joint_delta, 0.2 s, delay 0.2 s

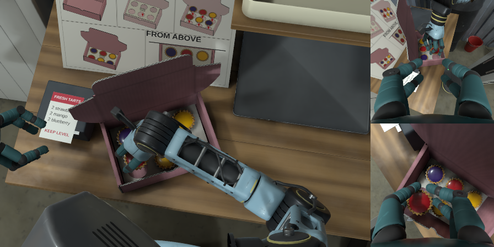R joints 20 19 -53 109 25 -86 101, 402 -3 88, 23 24 -94, 73 -68 0, 9, tips 19 -28 131, 19 -3 123, -19 7 131, -19 -60 130. L joints 7 82 -22 124 -60 54 -157, 374 180 253, 6 -77 -64, -100 -8 0, 36, tips 19 26 131, 19 -26 131, -19 -26 131, -19 26 131. Torso joints 821. Base. Camera 33 -100 1255, 33 -1 -94, -8 -100 -2

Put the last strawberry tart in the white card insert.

R471496482438470577489501t500500500i500500500m500495499r500505501 L500500500500500500500501t500500500m500500500r500500500
